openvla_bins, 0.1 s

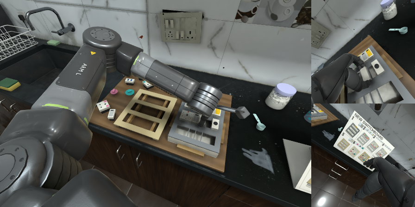R 557 304 129, 2 70 72, 41 -66 63, 96, tips 15 -12 123, 21 106 124, 4 106 125, -13 107 122, -28 104 102. L 186 59 594, 2 69 72, -40 67 -62, 42, tips 15 -18 125, 23 -75 125, 6 -74 125, -10 -43 56, -22 -42 51. Base. Head 38 44. Camera 540, -2 -70 -71

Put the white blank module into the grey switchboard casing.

128 128 128 128 128 128 255 128 128 128 128 128 128 128 128 128 128 128 128 128 128 128 128 129 129 128 128 128 72 128 128 128 128 128 128 128 128 128 128 128 128 128 128 128 128 128 128 128 128
